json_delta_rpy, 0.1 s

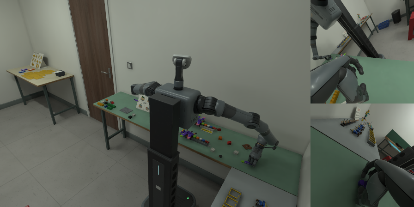R 346 -540 785, -1 0 -100, -98 21 1, 14, tips 17 25 108, 26 68 109, 6 44 75, -13 40 67. L 395 521 924, -1 -2 -100, 59 81 -2, 13, tips 17 -26 108, 26 -67 109, 6 -44 75, -13 -41 67. Base. Camera -986 -601 1889, 70 54 -46, 61 -79 0

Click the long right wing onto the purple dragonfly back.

{"right": {"position": {"x": 0.0, "y": -0.2, "z": -2.1}, "grip": 0.15}}
